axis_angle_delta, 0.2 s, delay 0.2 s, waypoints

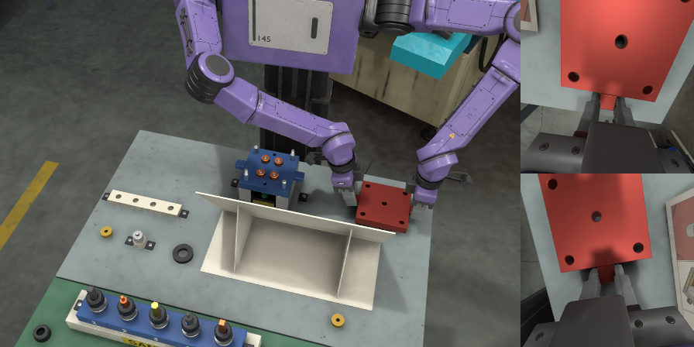R 321 220 852, 2 31 -95, 100 -6 0, 24. L 332 389 852, 0 0 -100, -100 6 0, 24. Base. Camera 1216 154 1975, -63 -13 -77, -20 98 0

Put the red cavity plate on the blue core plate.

right position: -0.1 -5.5 7.5; rotation: -0.03 0.66 0.75 0.7; gripper: 0.0
left position: -0.1 -5.5 7.7; rotation: -0.71 0.49 0.51 0.5; gripper: 0.0
base: 0.0 0.0 0.0
